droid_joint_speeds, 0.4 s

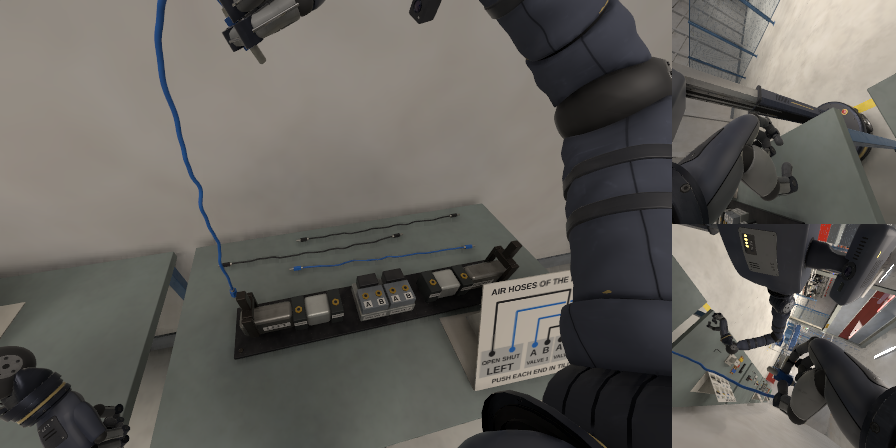R joints 111 36 -66 89 -28 76 64, 422 -5 708, 33 82 -46, -94 31 -12, 3, tips 18 34 106, 20 58 107, 6 45 63, -10 43 56, -22 41 51. L joints 61 83 -96 110 -65 76 24, 273 340 149, 11 -36 -92, 96 29 0, 16, tips 17 -25 107, 17 -68 107, 6 -44 75, -9 -40 66, -21 -39 60. Torso joints 881. Base. Camera 128 -22 745, 68 -19 -71, -27 -96 0

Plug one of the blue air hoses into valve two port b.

[0.18, -0.10, 0.03, 0.12, -0.06, 0.22, -0.02, 1.00, 0.000, 0.000, 0.000, 0.000, 0.000, 0.000, 0.000, 0.000, 0.000, 0.000, 0.000, 0.000, 0.000, 0.000, 0.000, 0.00, 0.00, 0.00, 0.00, 0.00, 0.00, 0.00, 0.83, 0.000, 0.000, 0.000, 0.000, 0.000, 0.000, 0.000, 0.000, 0.000, 0.000, 0.000, 0.000, 0.000, 0.000, 0.000, 0.000, 0.000, 0.000, 0.000]
